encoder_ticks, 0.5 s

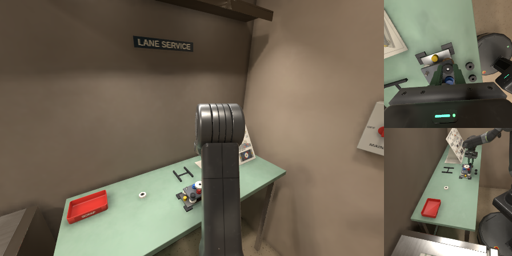R joints -19 33 84 0 63 75, 546 101 61, 0 0 -100, -82 -57 0, 25. Torso joints 344. Base. Camera -79 28 606, 90 27 -35, 29 -96 0
1829,2423,3003,2047,2764,2897,25,344,0,0,2048

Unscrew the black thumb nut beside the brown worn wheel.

1831,2423,3002,2050,2765,2127,0,344,0,0,2048
